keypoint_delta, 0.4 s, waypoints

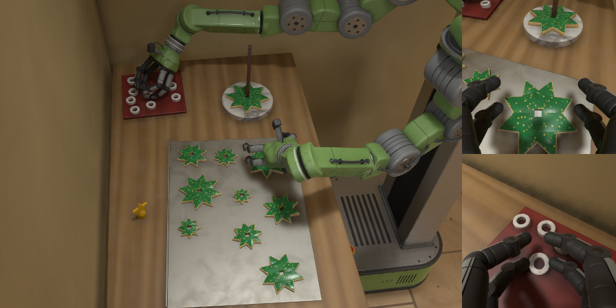R -251 1116 1152, -56 64 -52, -68 0 73, 14, tips 18 -16 145, 18 14 144, -18 20 146, -18 -20 146. L 108 1094 911, -27 64 72, 94 0 35, 93, tips 18 55 147, 18 -54 146, -18 -54 147, -18 55 147. Base. Camera 2013, 1 78 63, 100 -1 0

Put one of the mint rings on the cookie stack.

R506462501506500495498500500t500500500i500501501m500495499r500506498 L500500500504500502495500499t500500500i500500500m500500500r500500499 B500500500
